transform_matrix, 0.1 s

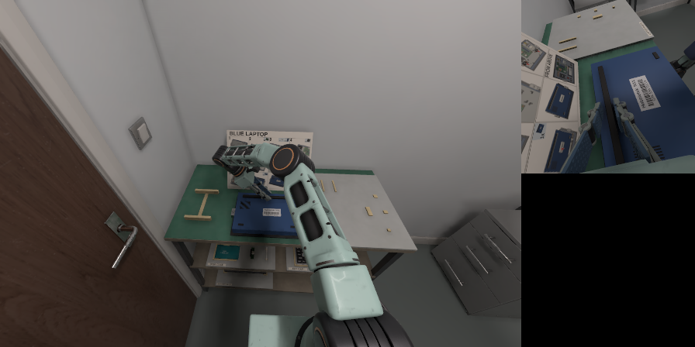R 596 131 66, -1 -63 -78, -100 1 1, 24. Base. Head 2 43. Camera 3 138 753, 73 3 -68, 3 -100 0
matrix: -0.008 -1.000 -0.013 0.596 -0.778 0.014 -0.629 0.131 0.629 0.005 -0.778 0.066; gripper: 0.024
base: 0.000 0.000 0.000
head: 0.035 0.751

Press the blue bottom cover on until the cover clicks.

matrix: -0.007 -1.000 -0.013 0.596 -0.778 0.014 -0.628 0.131 0.629 0.005 -0.778 0.073
head: 0.037 0.751
